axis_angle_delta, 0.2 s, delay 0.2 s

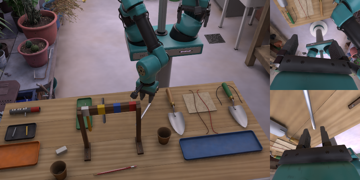R 622 -226 887, -1 0 -100, -59 -81 0, 32. L 579 -40 1252, 0 0 -100, -43 -90 0, 94. Camera 1489 -413 1784, -71 11 -69, 16 99 -1

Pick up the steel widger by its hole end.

right position: 0.1 0.3 -3.8; rotation: 0.10 -0.99 -0.13 0.2
left position: 0.0 0.0 0.0
